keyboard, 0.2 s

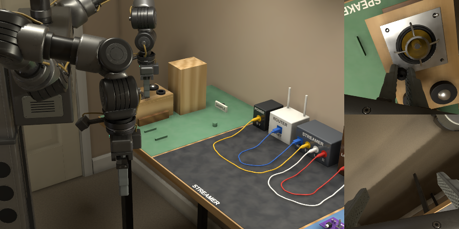R -113 710 1125, 0 100 0, -13 0 99, 110. L -93 870 1958, 0 100 0, -8 0 100, 14. Camera 1782, 0 44 90, 100 0 0

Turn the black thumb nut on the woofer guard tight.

L> x4
